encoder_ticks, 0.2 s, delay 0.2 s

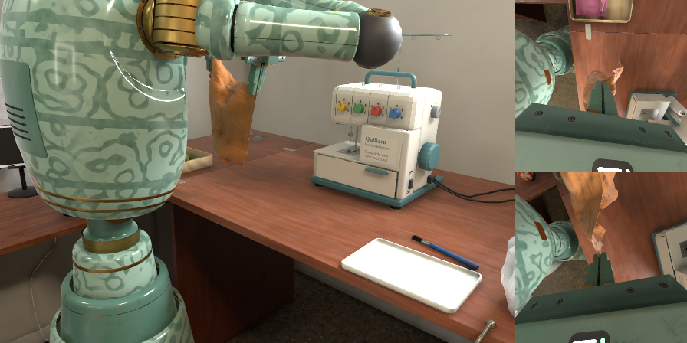R joints 88 49 -66 138 131 -107 37, 332 -123 296, 3 30 -95, 100 -9 0, 2. L joints 135 25 -107 120 146 -89 13, 353 69 337, 0 0 -100, 99 -16 0, 2. Torso joints 317. Base. Camera -355 -870 416, 65 69 -31, 73 -68 0
3055,2610,1297,3620,3543,834,2473,2,3588,2330,827,3415,3711,1041,2191,2,317,0,0,2048

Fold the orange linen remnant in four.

3243,2514,1171,3588,3682,730,2653,4,3576,2357,815,3441,3683,1048,2189,4,317,0,0,2048
